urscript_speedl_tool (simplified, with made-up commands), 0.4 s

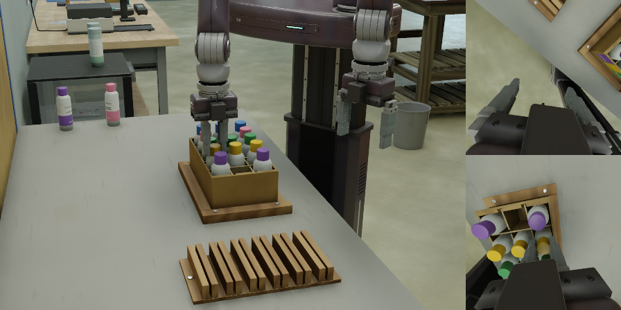R -41 495 1280, 1 100 0, -97 1 -25, 26. L 265 429 1180, 0 100 0, -68 0 74, 94. Base. Camera 625, 0 37 93, 100 0 0

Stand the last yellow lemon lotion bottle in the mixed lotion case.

right: speedl(in_tool([0.000, 0.002, 0.003, 0.02, 0.00, 0.00]), a=5)
right: rq_move(145)
left: speedl(in_tool([0.000, 0.000, 0.000, 0.00, 0.00, 0.00]), a=5)
left: rq_move(1)
set_base([0.000, 0.000, 0.000])
